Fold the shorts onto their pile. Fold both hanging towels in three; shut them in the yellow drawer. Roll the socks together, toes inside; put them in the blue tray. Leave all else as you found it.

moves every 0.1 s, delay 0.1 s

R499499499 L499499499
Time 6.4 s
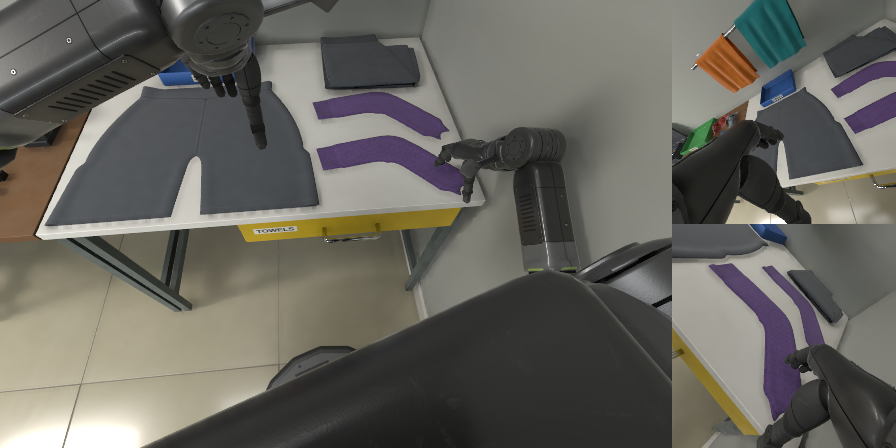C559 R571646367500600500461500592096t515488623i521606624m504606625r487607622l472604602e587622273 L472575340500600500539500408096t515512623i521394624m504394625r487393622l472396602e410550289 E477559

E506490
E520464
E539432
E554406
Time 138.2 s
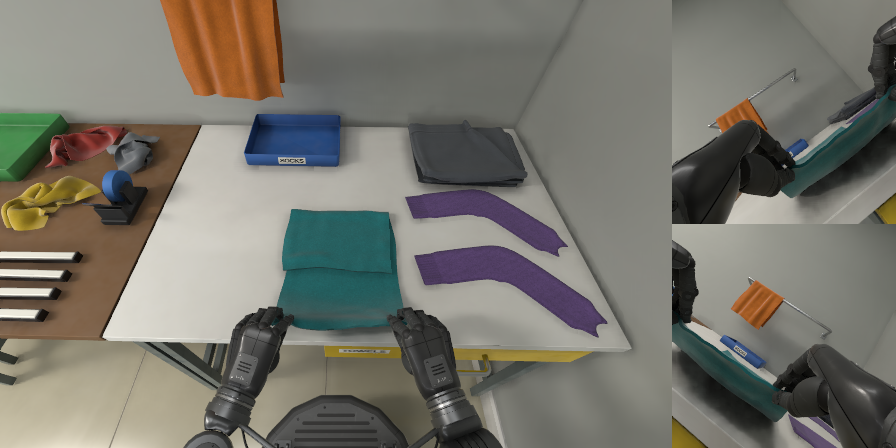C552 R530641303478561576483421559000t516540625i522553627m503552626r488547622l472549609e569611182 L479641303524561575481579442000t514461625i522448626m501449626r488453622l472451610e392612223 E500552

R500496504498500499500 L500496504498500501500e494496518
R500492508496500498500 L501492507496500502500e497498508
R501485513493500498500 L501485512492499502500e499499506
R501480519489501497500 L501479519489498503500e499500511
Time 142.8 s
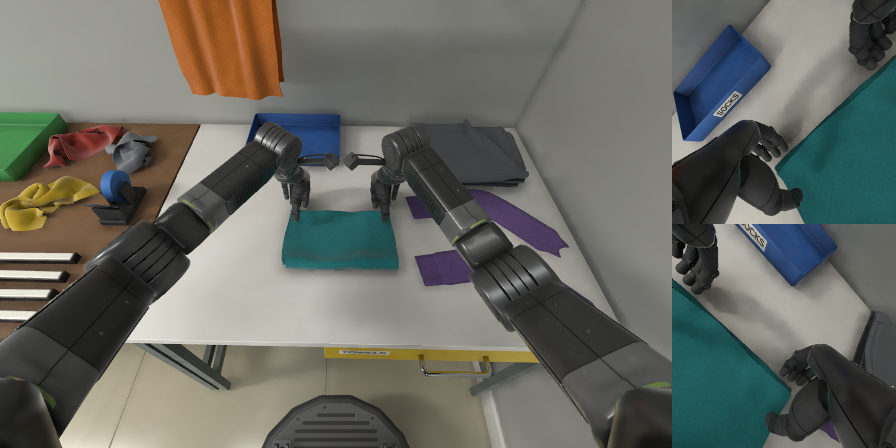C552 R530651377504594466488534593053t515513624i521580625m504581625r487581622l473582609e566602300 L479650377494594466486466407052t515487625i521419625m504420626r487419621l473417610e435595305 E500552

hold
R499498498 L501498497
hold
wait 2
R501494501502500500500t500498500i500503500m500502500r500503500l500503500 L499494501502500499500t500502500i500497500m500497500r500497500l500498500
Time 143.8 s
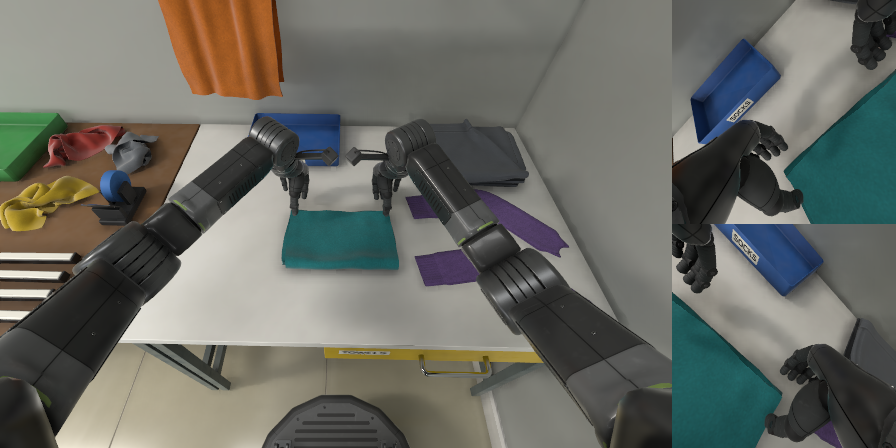C552 R531644379503597475488525596057t515511624i521583625m504582625r487583622l472585609e568603299 L479644380496597475486475404056t515489625i521417625m504417625r487417621l472415610e431595305 E500552

R503473508510501513500 L490474509510499487500
R502476507510501516500 L487476508510499485500
R502479506510501516500 L486478507509499484500
R501481505510501516500 L484480506509499484500
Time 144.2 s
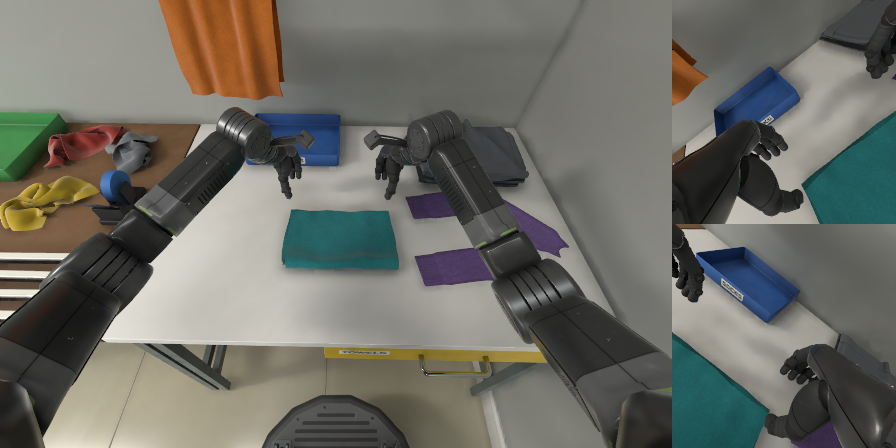C552 R531633384485598490486508599057t515511624i521583625m504583625r487583622l472585609e574605296 L475633384515598490484493402056t515489625i521417625m504417625r487416621l472415610e422596301 E500552

R502482504510501516500 L483483505509499484500
R502484503509502516500 L483484504509499484500
R501485503509502516500 L483485504509499484500
R501487503510501516500 L483486504510498484500
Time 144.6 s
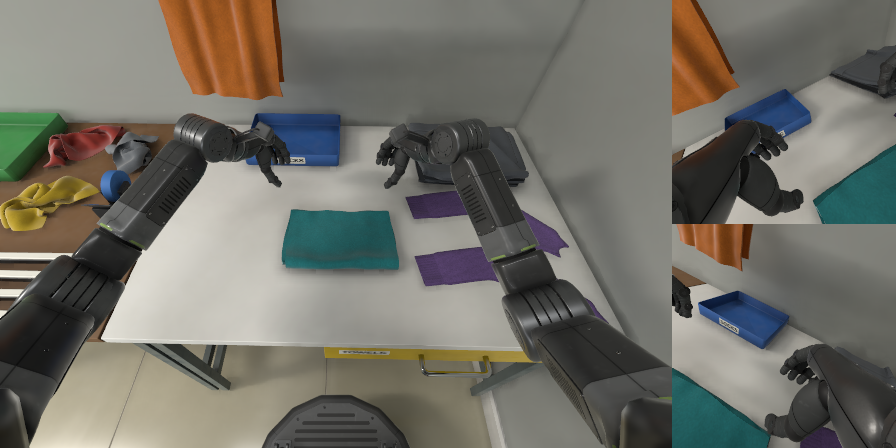C552 R531626386462592504489491599057t515511624i521583625m504583625r487583622l472585609e577609291 L469626388538593503486509401056t515489625i521417625m504417625r487416621l472415610e413599294 E500552

R501488503510501516500 L483488505509498484500
R501488503509502516500 L484489505509498483500
R500488504508503516500 L485489505508498483500
R500490505504505516500 L485490505504495484500
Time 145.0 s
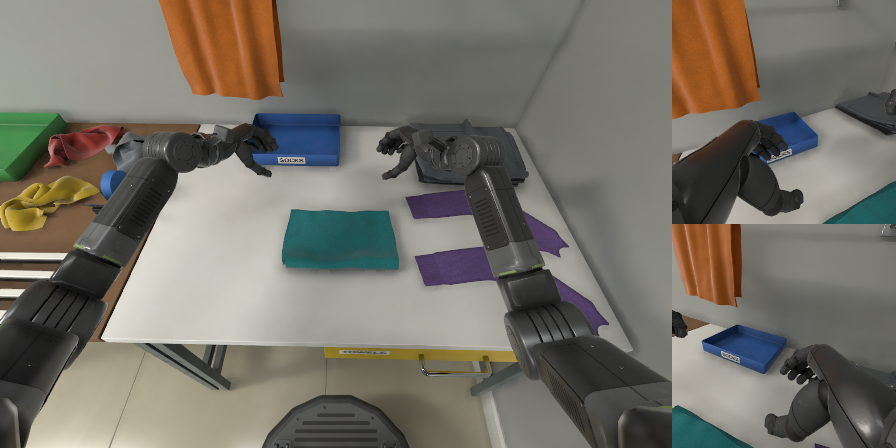C552 R530621389442580518495475597057t515511624i521583625m504583625r487583622l472585609e578614286 L463621391558579516493525404056t515489625i521417625m504417625r487416621l472415610e408603288 E500552

R500490506501507516500 L485489506501493484500
R498489506499507517500 L487489506499492483500
R498490505499508517500e496503497 L488490506498492483500
R497491505499508517500e501502496 L488491506499492484500
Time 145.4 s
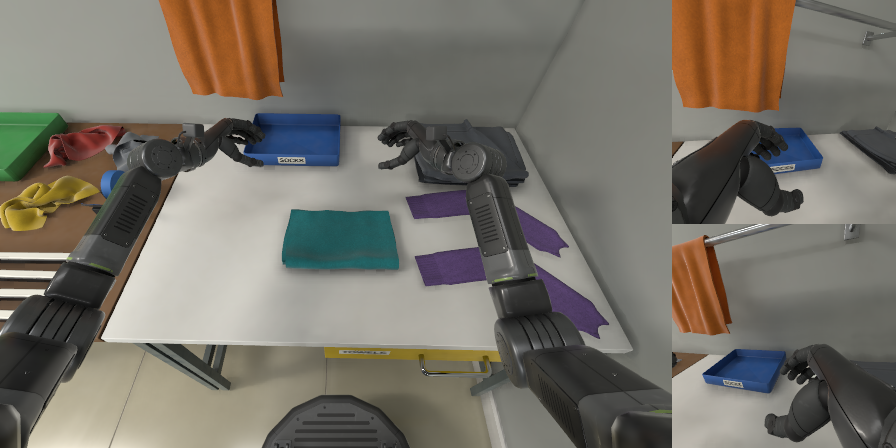C552 R529616392426563525511474596057t515511624i521583625m504583625r487583622l472585609e575617283 L457616394574563524509526404056t515489625i521417625m504417625r487416621l472415610e407606284 E500552

R497491505499508516500e501502497 L488491506499492484500
R496492505499507516500e498502498 L489491505499492484500
R495492505499508516500e497502497 L489491505499492483500
R494492505499508517500e495503497 L489492505499492483500
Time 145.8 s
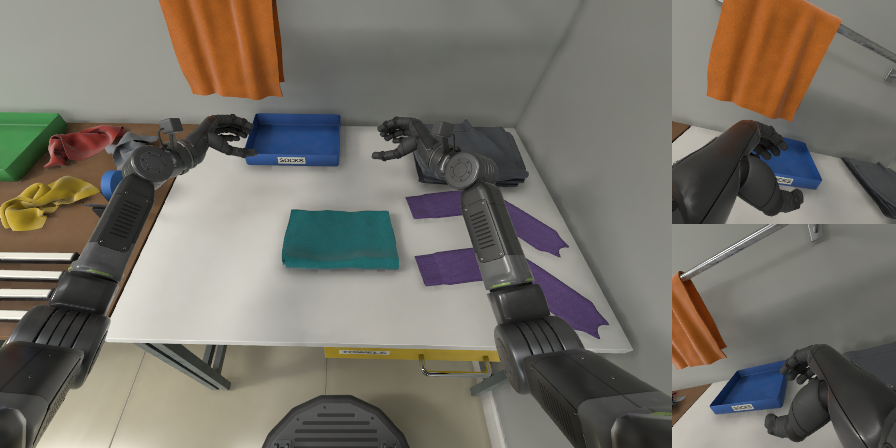C552 R527612395417544533527480594057t515511624i521583625m504583625r487583622l472585609e574618282 L452612397584544532526520406056t515489625i521417625m504417625r487416621l472415610e409609282 E500552

R494493505499508517500e492504498 L489494505498491483500
R494494505499508517500e490504498 L490494506498492484500
R494494505499507516500e488503498 L490493506499492484500
R493495504499507515500e487503498 L491495505499492485500
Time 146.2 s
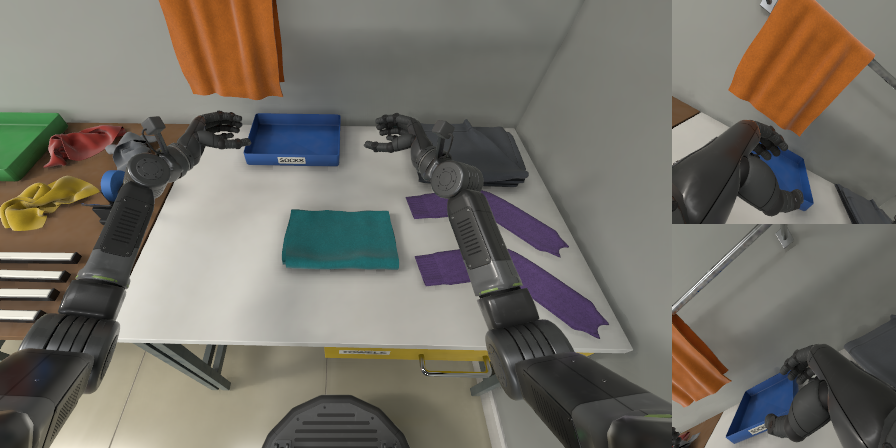C552 R524608398413523543542491590057t515511624i521583625m504583625r487583622l472585609e572619281 L448608401588524542541509409056t515489625i521417625m504417625r487416621l472415610e412612281 E500552

R495496504499506513500e484504498 L493497503499494488500
R496497502500504509500e484503499 L495496502500496491500
R498498501500503505500e489502499 L498497501500497495500
L499498500500498498500
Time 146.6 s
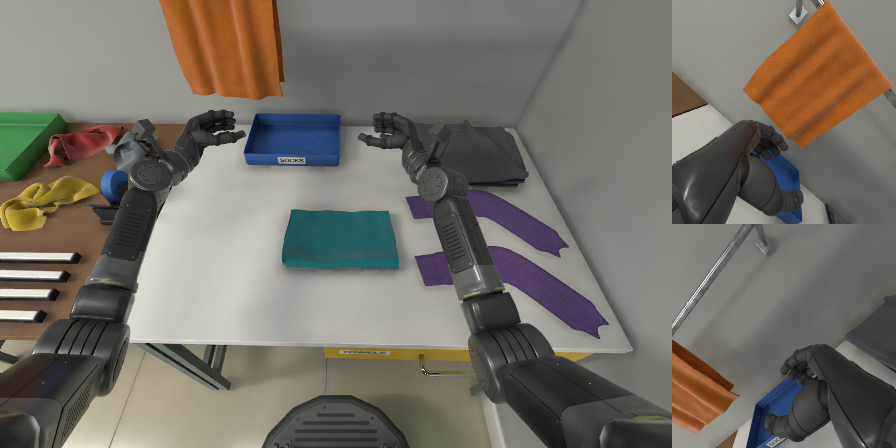C552 R522607400413510549549499587057t515511624i521583625m504583625r487583622l472585609e566621280 L445607403587510549549501413056t515489625i521417625m504417625r487416621l472415610e415614280 E500552

hold
hold
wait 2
B500501500
B503507500
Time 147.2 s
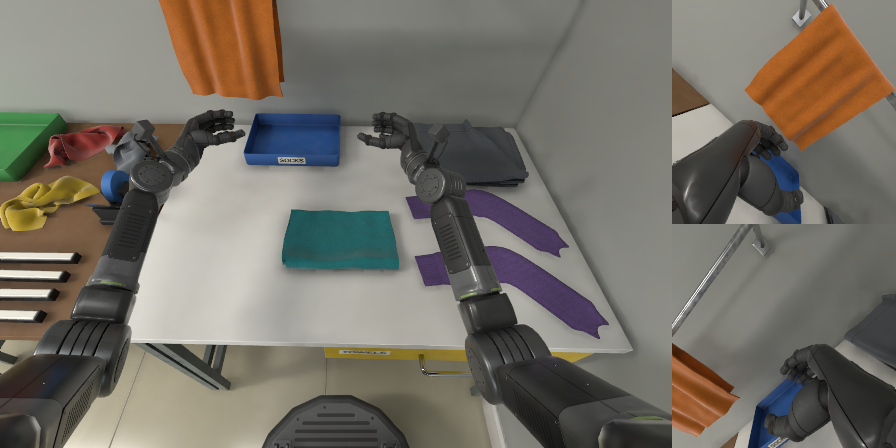C552 R522607400414509550550500587057t515511624i521583625m504583625r487583622l472585609e564621280 L444607403586509550550500413056t515489625i521417625m504417625r487416621l472415610e416614280 E500552

B509518499
R497499501500500500500 B515531499
R494500502 B519542498
B523550498
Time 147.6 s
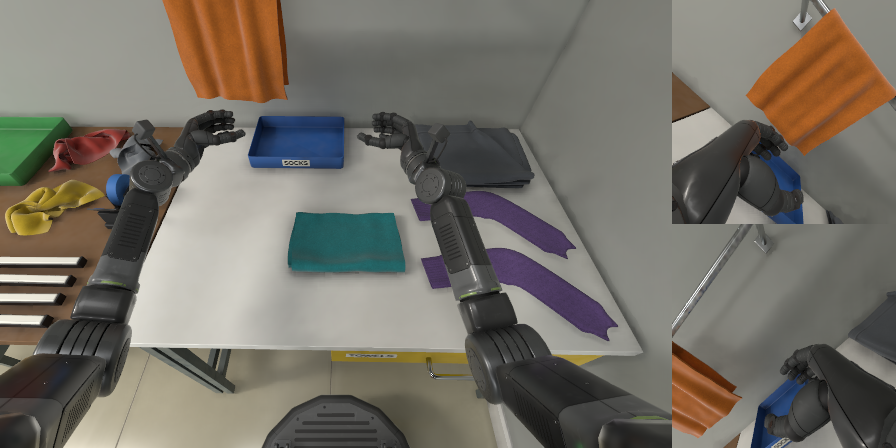C552 R521607401414508550550500587057t515511624i521583625m504583625r487583622l472585609e562621281 L443606403586509550550501414056t515489625i521417625m504417625r487416621l472415610e413614281 E500552

L498500500 B525554498
B526556498
B524553498
B522548498
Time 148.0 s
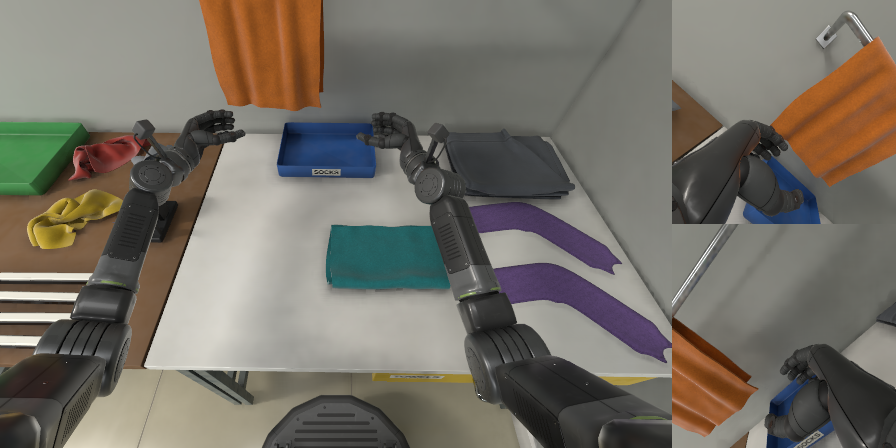C552 R522607400414509550550500587057t515511624i521583625m504583625r487583622l472585609e565621280 L445607403586509550550500414056t515489625i521417625m504417625r487416621l472415610e416614280 E500552

B518538499
B513527499
L504497498500500500500 B507515499
hold
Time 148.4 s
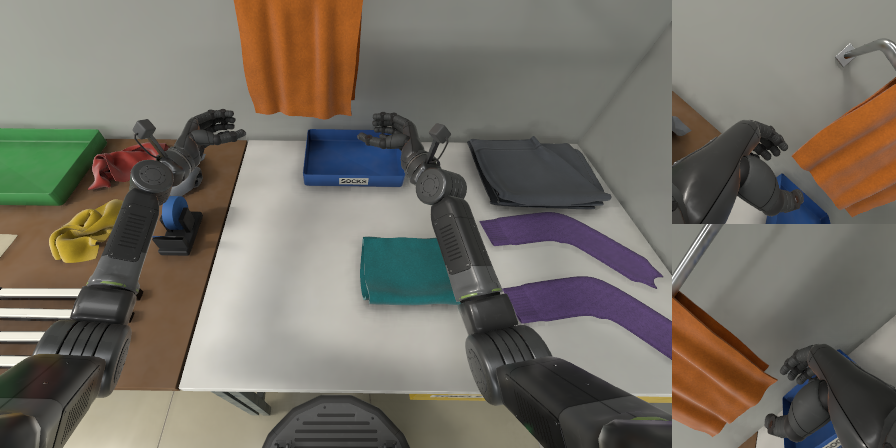C552 R523607400414509550550500587057t515511624i521583625m504583625r487583622l472585609e567621278 L446607402586509550550500413056t515489625i521417625m504417625r487416621l472415610e418614279 E500552

L504497497
hold
hold
hold
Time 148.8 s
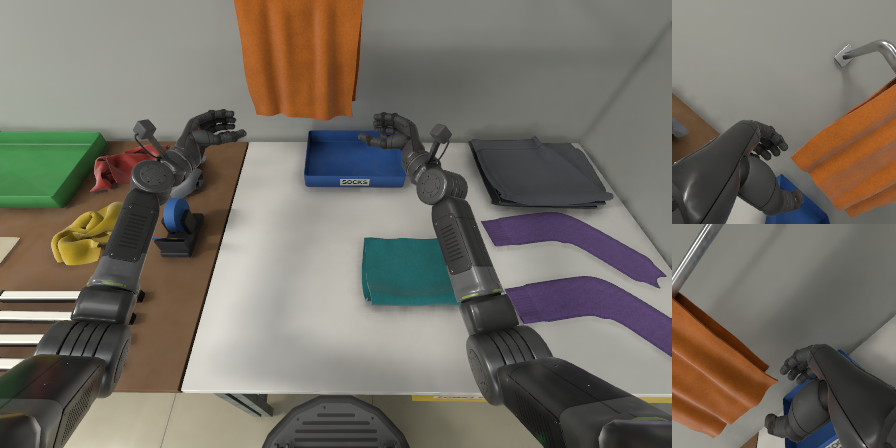C552 R522607400414509550550500586057t515511624i521583625m504583625r487583622l472585609e564621280 L445606403586509550550500413056t515489625i521417625m504417625r487416621l472415610e415614280 E500552

hold
hold
hold
hold
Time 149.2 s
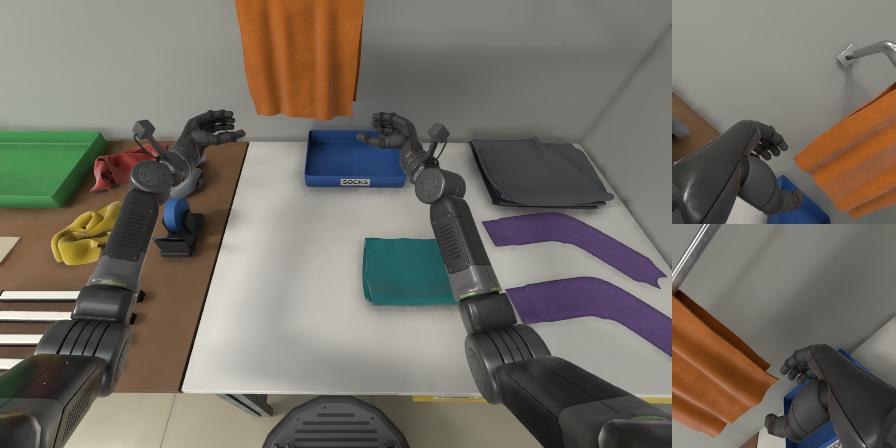C552 R522607400414509550550500587057t515511624i521583625m504583625r487583622l472585609e564621279 L445607403586508550550500413056t515489625i521417625m504417625r487416621l472415610e416614280 E500552

hold
E503493
E509477
E516461
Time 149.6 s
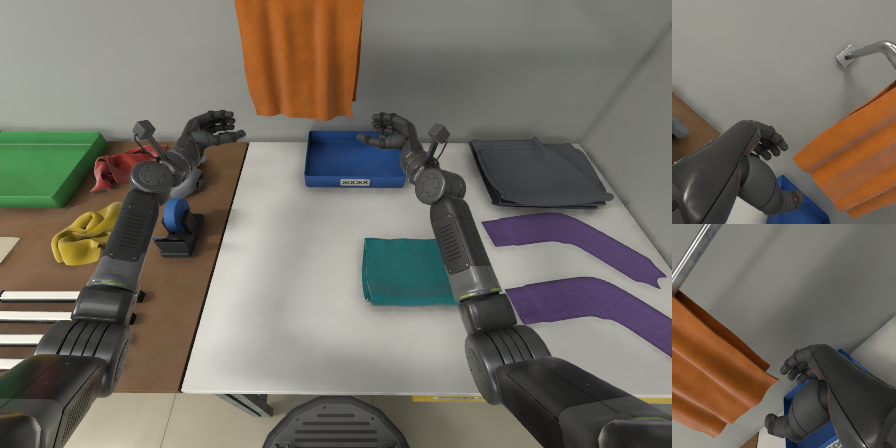C552 R522607400414509550550500586057t515511624i521583625m504583625r487583622l472585609e564621279 L445607403586509550550500413056t515489625i521417625m504417625r487416621l472415610e416614280 E500552

E517458
hold
hold
hold
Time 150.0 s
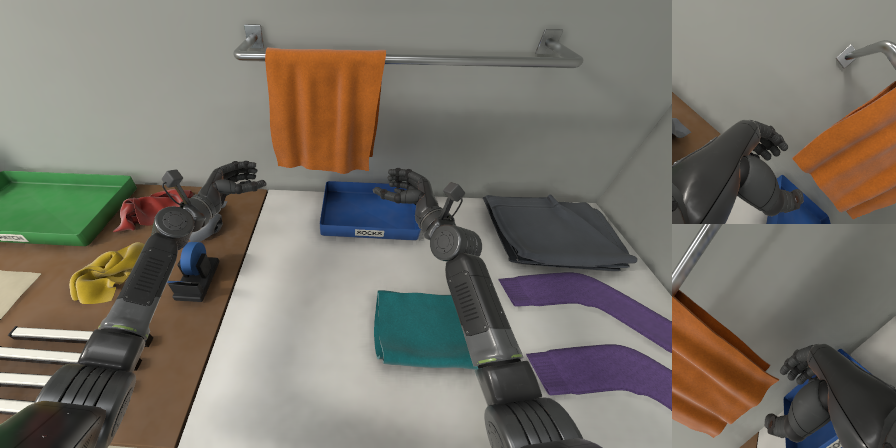C543 R532610397417509555556500583057t515511624i521583625m504583625r487583622l472585609e567624274 L456610404589509544544500410056t515489625i521417625m504417625r487416621l472415610e419617284 E504543

hold
hold
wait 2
R501499502 L501499501
R501500506 L501499504
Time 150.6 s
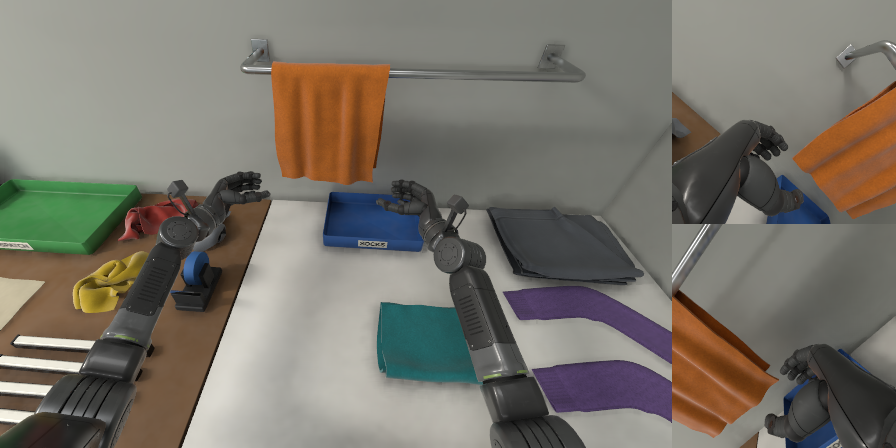C542 R534610396418509556556500583057t515511624i521583625m504583625r487583622l472585609e567624273 L457610404590509544544500410056t515489625i521417625m504417625r487416621l472415610e419617284 E504542

R500501511 L503499508
R500502516 L504499512
R499503520 L506500514
R498503521 L508499515
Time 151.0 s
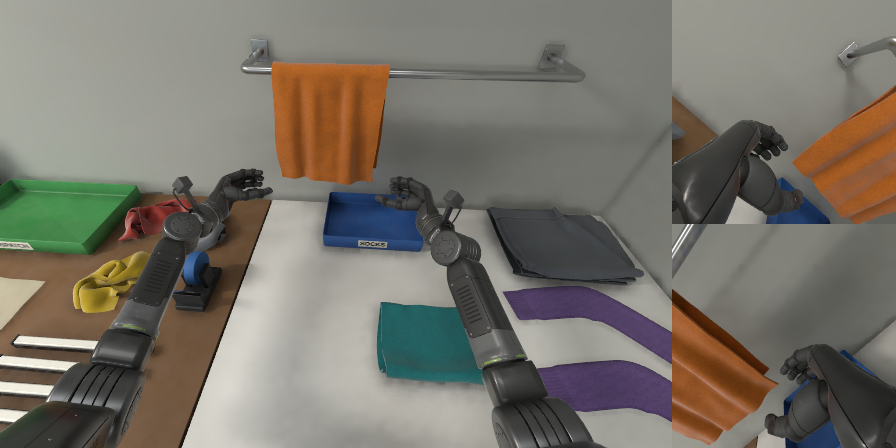C542 R533611402418509556556500583057t515511624i521583625m504583625r487583622l472585609e569621277 L458610409590508544544500410056t515489625i521417625m504417625r487416621l472415610e422616287 E504542

R497503520500500500500 L510500515
R496502519 L511500514
R494502517 L512500513
R492502515500500500500 L513500512
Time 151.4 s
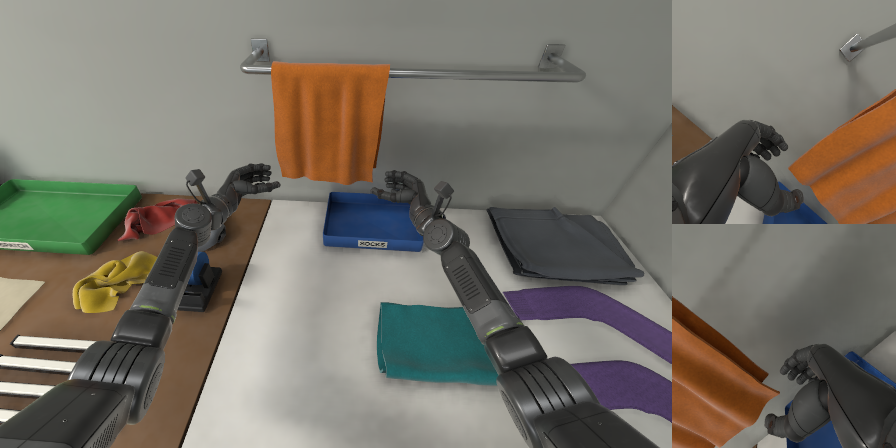C542 R531613411417508556556500583057t515511624i521583625m504583625r487583622l472585609e571613286 L462611415590508543543500410056t515489625i521417625m504417625r487416621l472415610e427612294 E504542

R488501513e494481518 L517501511
R485500512e475490513 L520501509
R481500508e468495509 L519499506
R482500505e473495507 L516499504
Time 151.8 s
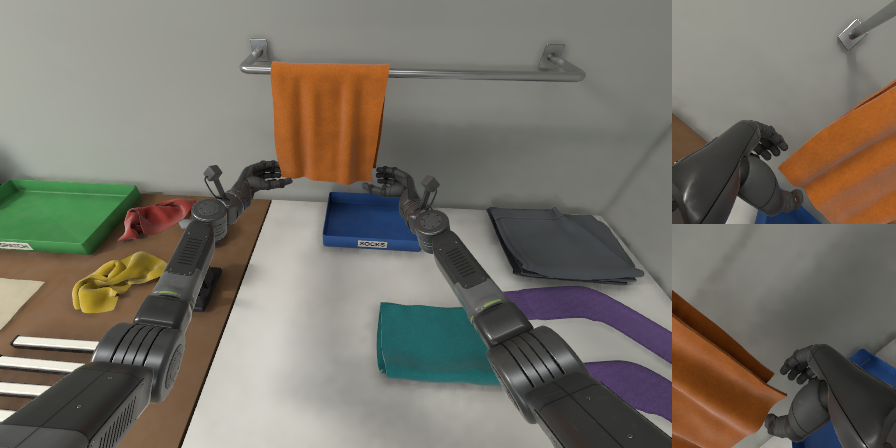C542 R526614417417508556556500583057t515511624i521583625m504583625r487583622l472585609e568606293 L469612420590508543543500410056t515489625i521417625m504417625r487416621l472415610e434609299 E504542

R488499502e482496504 L512499501
R493498501e489498503 L509499499
Re495498502
R499498498
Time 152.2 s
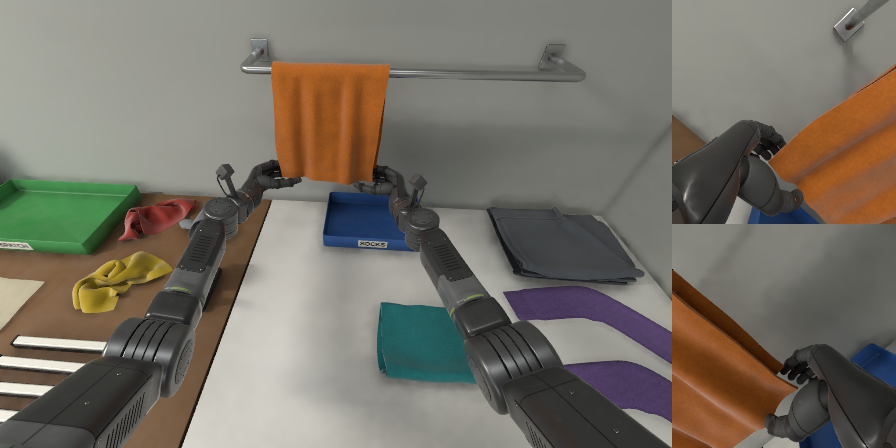C542 R521614419417508556556500583057t515511624i521583625m504583625r487583622l472585609e560605295 L474612421590509544544500410056t515489625i521417625m504417625r487416621l472415610e438608300 E504542

hold
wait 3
R501498498
R502497497
hold
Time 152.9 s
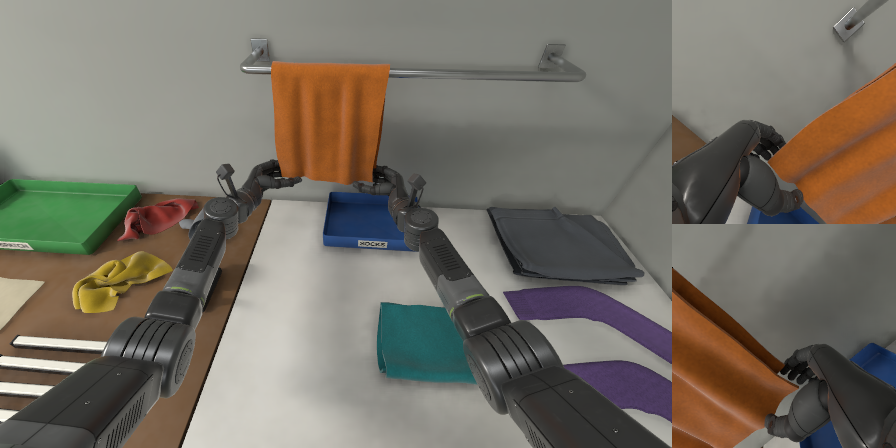C542 R521614419417509556556500583057t515511624i521583625m504583625r487583622l472585609e560605295 L474612421590509544544500410056t515489625i521417625m504417625r487416621l472415610e438608300 E504542

R501498498 L501498498
hold
hold
Rt500506500i500494500m500495500r500495500l500494500 Lt500495500i500505500m500505500r500505500l500504500
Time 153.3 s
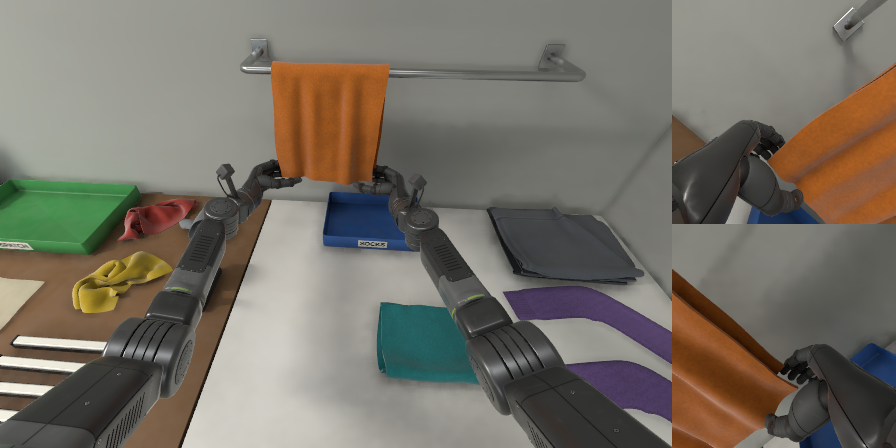C542 R521614419417509556556500583057t515511624i521583625m504583625r487583622l472585609e561605295 L474612421590509544544500410056t515489625i521417625m504417625r487416621l472415610e438608300 E504542

hold
Rm500495500r500495500l500494500 Lt500495500i500505500m500505500r500505500
Rt500504500i500495500m500495500r500495500l500494500 Lt500496500i500505500m500505500r500505500l500503500
Rt500504500m500495500r500495500l500494500 Lt500496500i500505500m500505500r500505500l500503500
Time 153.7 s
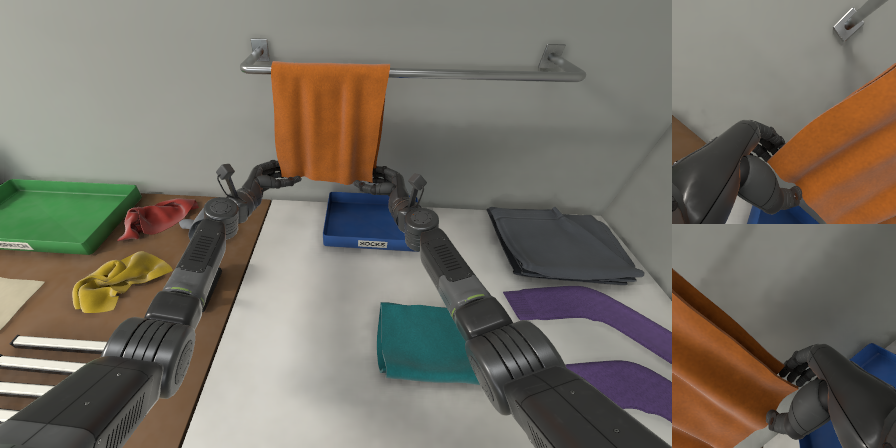C542 R521614419417509556556500583047t515516624i521577625m504578625r487579622l472579609e561605295 L474612421590509544544500410047t515484625i521422625m504422626r488421621l472419610e438608300 E504542

Ri500496500m500495500r500495500l500494500 Lt500496500i500505500m500505500r500505500l500503500
Rt500503500i500496500m500495500r500495500l500495500 Lt500496500i500505500m500505500r500505500l500503500
Rt500503500i500496500m500495500r500495500l500495500 Lt500496500i500505500m500505500r500505500l500503500
Rt500503500i500496500m500495500r500494500l500495500 Lt500495500i500505500m500505500r500505500l500503500
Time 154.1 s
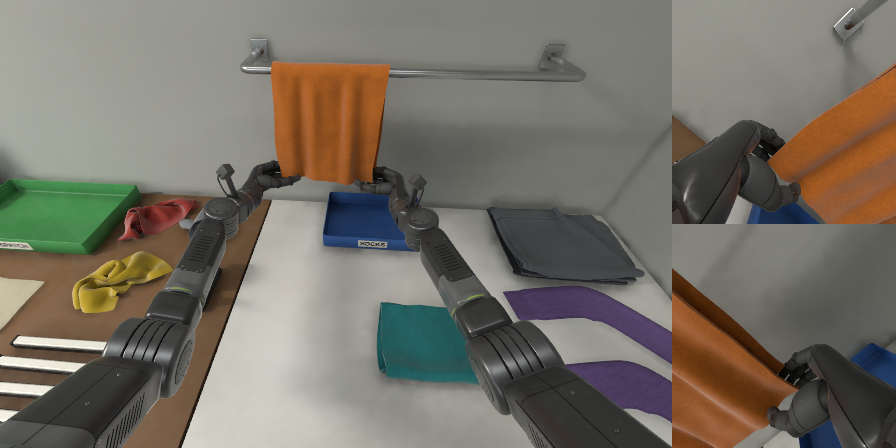C542 R521614419417509556556500583037t515520624i521572625m504572625r487572622l472572609e561605295 L474612421590509544544500410036t515480625i521428625m504428626r488427621l472423610e438608300 E504542

Rt500504500i500496500m500495500r500494500l500495500 Lt500495500i500505500m500506500r500505500l500503500
Ri500496500m500495500r500494500l500495500 Lt500495500i500505500m500506500r500505500l500504500
Rt500504500i500496500m500495500r500494500l500495500 Lt500495500i500505500m500506500r500505500l500504500
Rt500504500i500496500m500495500r500494500l500495500 Lt500495500i500505500m500506500r500505500l500504500
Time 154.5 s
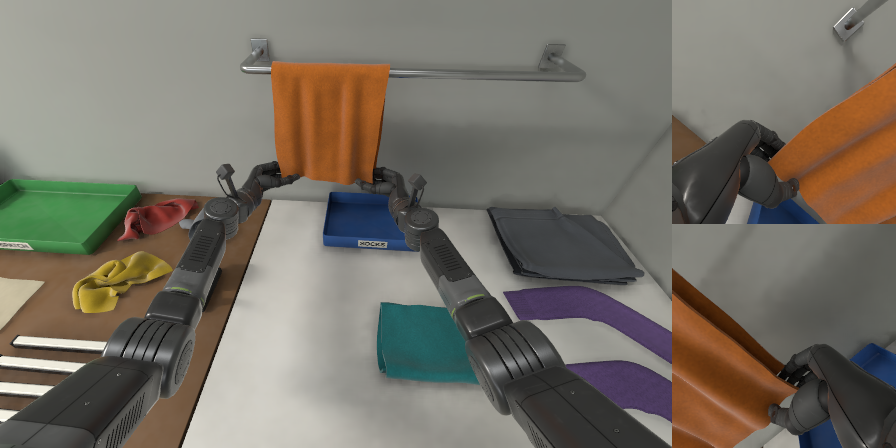C542 R521614419417509556556500583027t515524624i521567625m504565625r487565622l472566609e561605295 L474612421590509544544500410024t515474625i521435625m504435626r488434621l472427610e438608300 E504542

Rt500504500i500496500m500495500r500494500l500495500 Lt500495500i500505500m500506500r500505500l500505500
Rt500504500i500496500m500495500r500494500l500495500 Lt500495500i500505500m500506500r500505500l500505500
Rt500504500i500496500m500495500r500494500l500495500 Lt500495500i500505500m500506500r500505500l500506500
Rt500504500i500496500m500495500r500494500l500495500 Lt499494500i500505500m500506500r500505500l500506500
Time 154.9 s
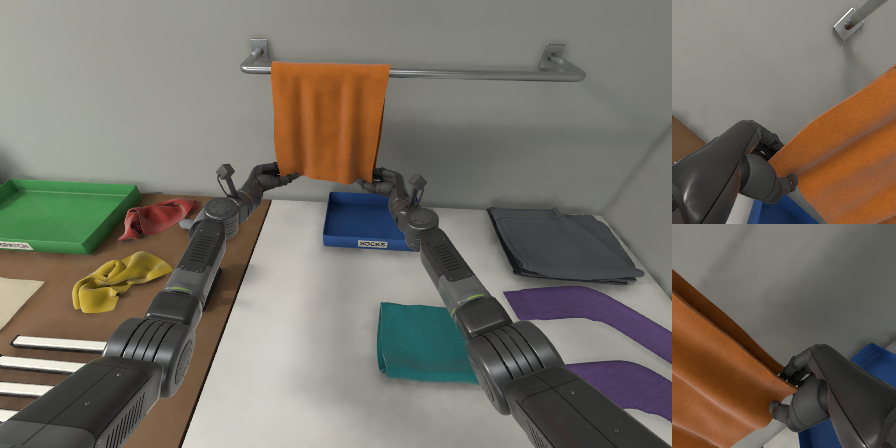C542 R521614419417509556556500583017t515528624i521562625m504559625r487557622l472559609e561605295 L474612421590509544544500410011t516468625i521441625m504443626r488440622l472433610e438608300 E504542

Rt500504500i500496500m500495500r500494500l501495500 Lt499494500i500505500m500506500r500505500l500506500
Rt499504500i500496500m500495500r500494500l501495500 Lt500494500i500506500m500506500r500505500l500506500
Rt499504500i500496500m500495500r500495499l500495500 Lt500493499i500507499m500505499r500505500l501506500
Rt500505500i500495500m500494500l500496500 Lt500491499i500508498r500505500l501507499
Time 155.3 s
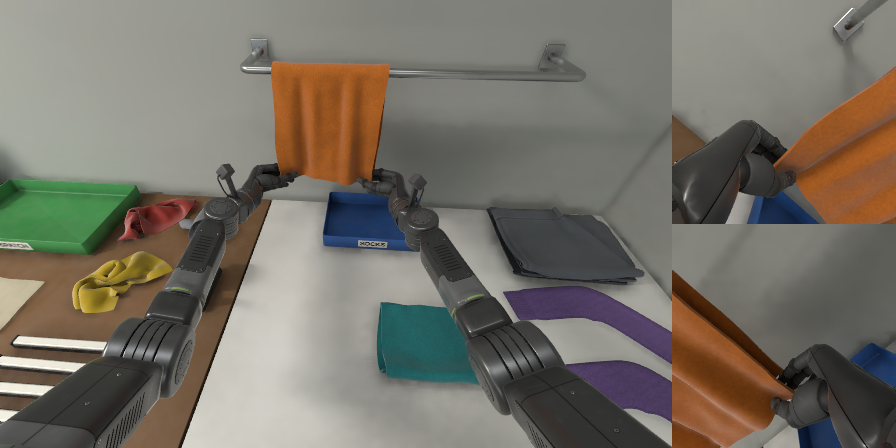C542 R521614419417509556556500583007t515533624i521557625m504553626r487550622l473553609e561605295 L474612421590509544544500410001t515464626i521445626m504450626r487446622l472440610e438608300 E504542

Rt500505500i500495500 Lt501488497m500504498r500505500l500509499
Rt500505500i500495500 Lt502474490i499514495m501508496
Rt500507500i500494499 Lt504463482i497521491m501511494
Rt500508500i500494499 Lt505460479i497523489m502512493
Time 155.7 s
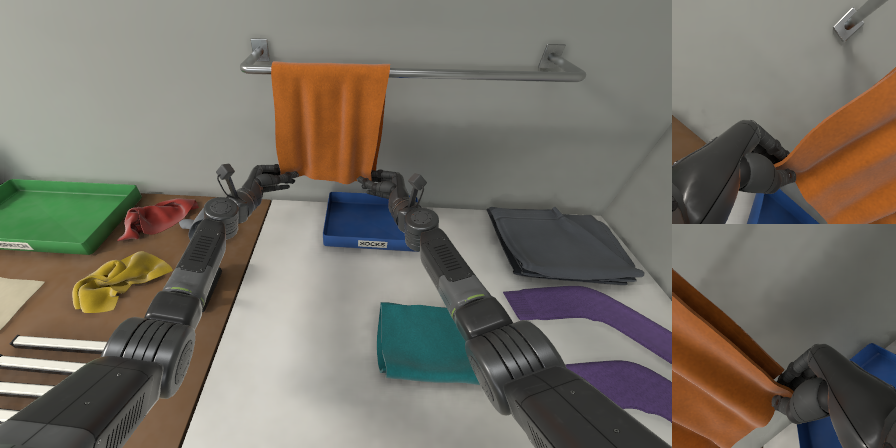C542 R521614419417509556556500583000t515535625i521553626m504549626r487547621l472549609e561605295 L474612421590509544544500410000t515462626i522447627m504451626r487452622l472450609e438608300 E504542

Rt501510497i499494498m501496498
Rt502524490i498486494m501492495
Rt504536482i498480491m501488494
Rt505540479i498479490m501488493
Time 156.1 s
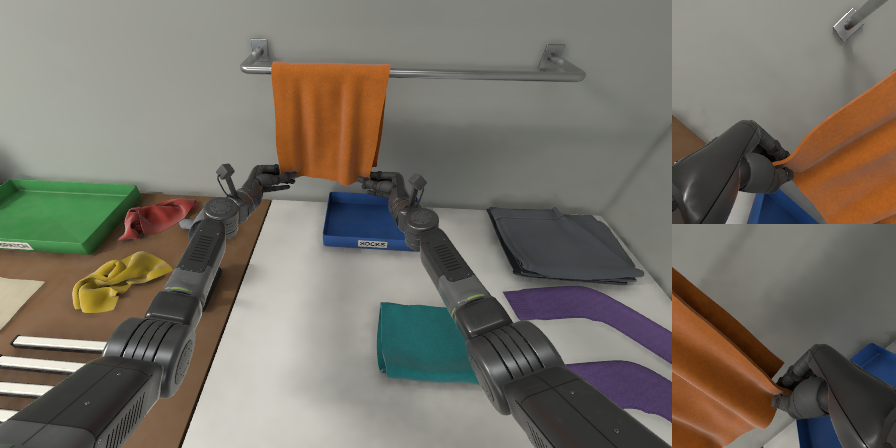C542 R521614419417509556556500583000t514536626i520550625m504549626r487547621l472549609e561605295 L474612421590509544544500410000t513459625i521447626m502451626r487453622l472451609e438608300 E504542

hold
Rt505539480
hold
hold
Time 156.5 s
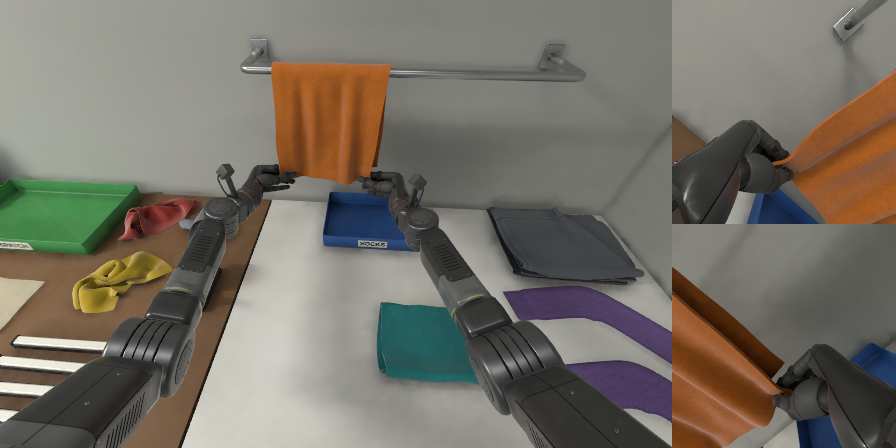C542 R521614419417509556556500583000t515538625i522550626m504547626r487547621l472549609e561605295 L474612421590509544544500410000t513459625i521447626m502451626r487453622l472451609e438608300 E504542

hold
hold
hold
Re495501499
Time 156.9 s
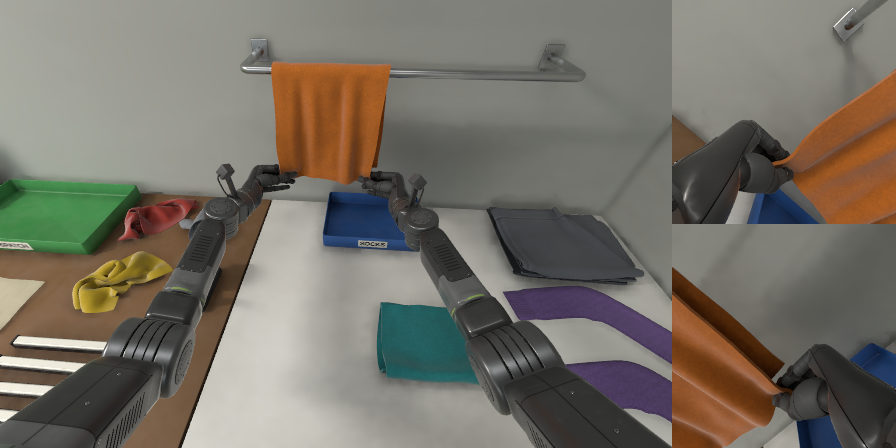C542 R521614419417509556556500583000t515538625i522550626m504547626r487547621l472549609e561605295 L474612421590509544544500410000t513459625i521447626m502451626r487453622l472451609e438608300 E504542

Re492502499
R500498496499500500500e496503498 L500498497499500500500
R501497494497500500500 L499497495497500500500
R498495490496499501500e506507494 L499497491496500501500
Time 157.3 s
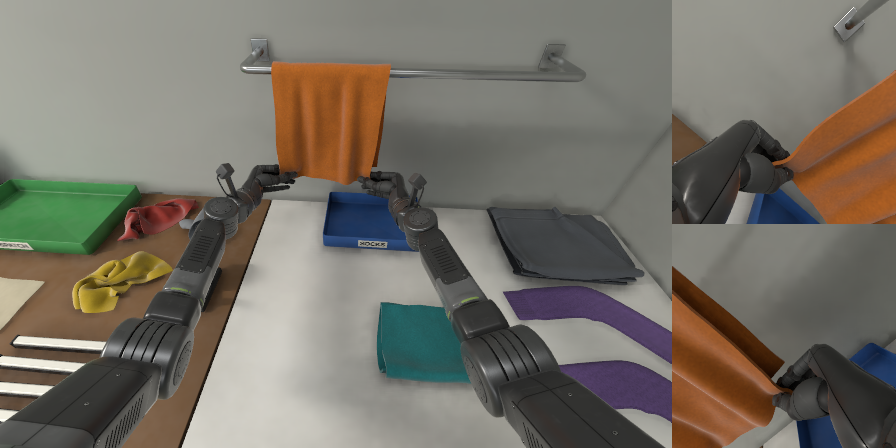C542 R521614418417509555556501583000t515538625i522550626m504547626r487547621l472549609e559606294 L474612421590509543544499410000t513459625i521447626m502451626r487453622l472451609e437608300 E504542

R498493486495499501500e494514488 L500497487494500501500
R499493484493500501500e485517486 L500495485493500500500
R502494483490501501500e486515486 L499494483491500499500
R501491478487501501500e492513486 L498492478487500499500
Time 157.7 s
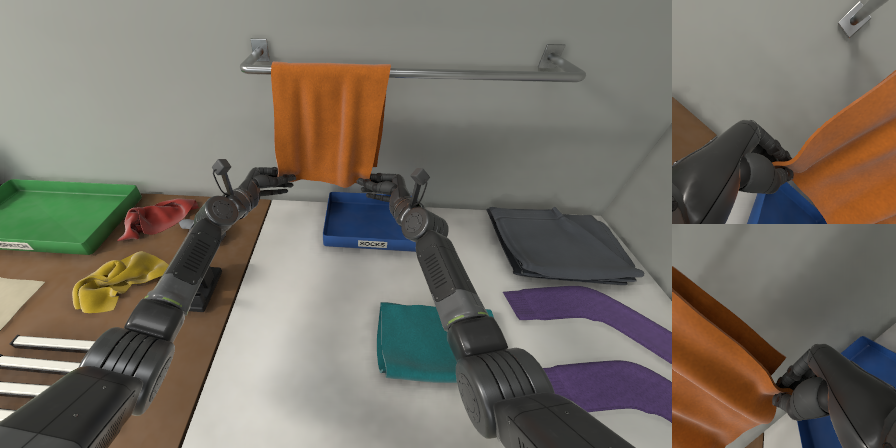C542 R520612413417513554555510583000t515538625i522550625m504547626r487547621l472549609e557611290 L473611416589514543544491411000t513459625i521447626m502451626r487453622l472451609e430610296 E504542

R501488473485501502500e501511488 L498489473484500500500i498523489
R501485470483501502500e510508492 L497487471483500500500
R500484470483500502500e518503497 L497486471482500500500
R499483471483500502500e522498502 L497485473483500500500
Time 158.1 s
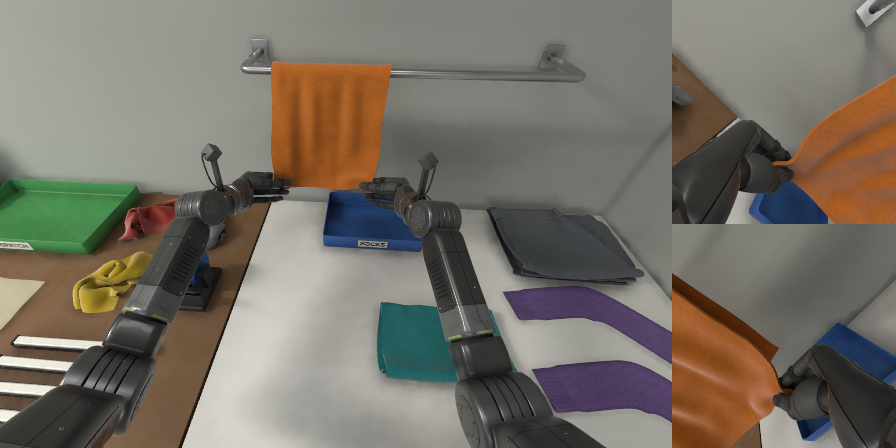C542 R521607402417523551556530577000t514538625i522550625m504547626r487547621l472549609e557617284 L472607405589523539544470415000t513459625i521447626m502451626r487453622l472451609e425613292 E504542

R498483472484499502500e525493505 L498484473484500500500
R498481473485499502500e527490508 L498483473485500500500
R498479473486500502500e527486510 L497479473486500500500
R498477473486500502500e527483512 L497477473486500500500
